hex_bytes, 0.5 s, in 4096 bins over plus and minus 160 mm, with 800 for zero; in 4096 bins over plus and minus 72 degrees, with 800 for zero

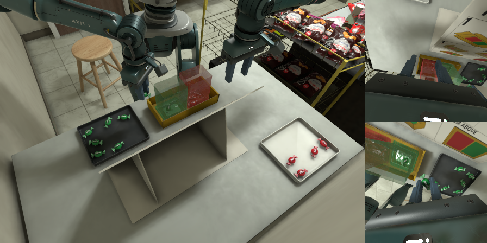R -117 510 482, 0 100 -1, -38 -1 -92, 20. L 164 443 498, 0 100 0, -85 1 -52, 49. Base. Camera 652, 1 81 59, 100 -1 0

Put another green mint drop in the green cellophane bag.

A354AE86A8008009C2DD18008008008008008008E1800800800
